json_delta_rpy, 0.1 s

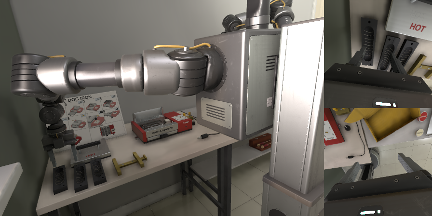R 450 -337 312, 0 0 -100, 0 -100 0, 110. L 478 595 75, 0 0 -100, -8 -100 0, 68. Base. Camera -311 540 452, 85 -45 -27, -49 -87 -9

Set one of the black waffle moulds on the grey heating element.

{"left": {"position": {"x": -1.9, "y": 6.9, "z": -4.7}, "rotation": {"roll": -0.3, "pitch": 0.0, "yaw": 0.8}}}
